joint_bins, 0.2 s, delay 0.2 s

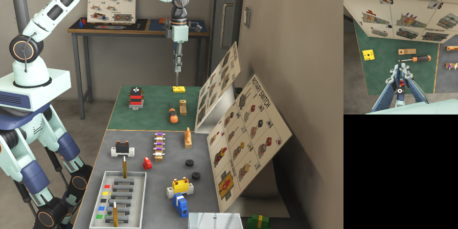R joints -23 39 5 70 -3 71 -2, 566 265 188, 0 0 -100, 51 -86 0, 7. Torso joints 367. Base. Camera 956 -1118 681, -25 86 -45, 96 30 2

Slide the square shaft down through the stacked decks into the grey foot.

136 109 141 160 123 117 80 0 128 128 128 128
